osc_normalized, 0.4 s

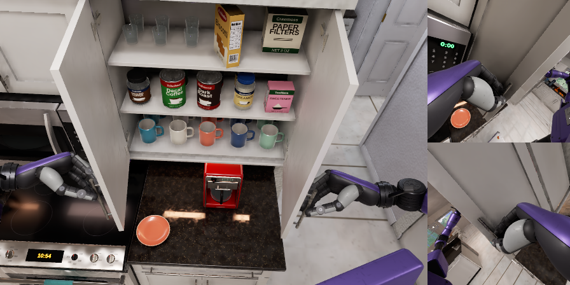R 525 -83 1557, -50 80 -33, 85 53 1, 4, tips 26 68 217, 37 97 219, 7 100 220, -22 92 213, -48 96 191. L 526 647 1594, -36 -83 -42, -92 40 -1, 4, tips 26 -67 217, 38 -96 221, 7 -98 220, -22 -89 213, -48 -93 191. Camera -24 257 2467, 68 0 -74, 3 -100 3

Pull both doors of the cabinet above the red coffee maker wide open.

[0.000, -0.200, 0.001, -0.002, 0.004, 0.157, 1.00, 0.000, 0.000, 0.000, 0.000, 0.000, 0.000, 0.000, 0.000, 0.000, 0.000, 0.000, 0.000, 0.000, 0.000, 0.000, -0.009, 0.197, 0.003, -0.001, 0.006, -0.130, 1.00, 0.000, 0.000, 0.000, 0.000, 0.000, 0.000, 0.000, 0.000, 0.000, 0.000, 0.000, 0.000, 0.000, 0.000, 0.000]
